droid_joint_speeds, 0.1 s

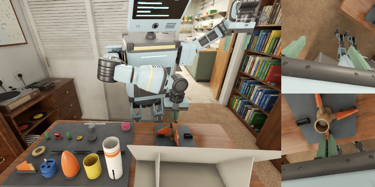R joints 107 11 -103 92 -84 77 98, 428 10 95, -1 1 -100, -30 -95 -1, 3. L joints 3 118 42 106 -52 109 -145, 317 392 420, 0 0 -100, 0 -100 0, 110. Torso joints 500. Base. Camera 910 -275 521, -87 20 -45, 23 97 -2

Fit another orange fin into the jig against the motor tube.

[-0.04, 0.01, -0.03, 0.00, -0.04, -0.04, 0.00, 1.00, 0.00, 0.01, 0.00, 0.00, 0.00, 0.00, 0.00, 0.00, 0.000, 0.000, 0.000, 0.00]
